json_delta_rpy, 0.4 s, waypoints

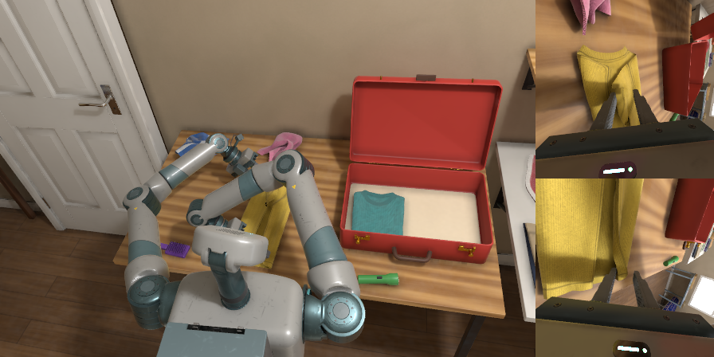R 384 32 799, -10 -71 -70, -9 -70 71, 40. L 701 46 803, -9 -70 -71, -9 -71 70, 39. Base. Camera -439 -251 2050, 67 18 -72, 14 -98 -11

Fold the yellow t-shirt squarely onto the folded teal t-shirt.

{"right": {"position": {"x": 4.2, "y": 30.7, "z": 5.8}, "rotation": {"roll": 0.9, "pitch": -0.2, "yaw": 0.0}}, "left": {"position": {"x": 4.1, "y": 30.8, "z": 6.1}, "rotation": {"roll": 0.9, "pitch": -0.3, "yaw": 0.0}}}
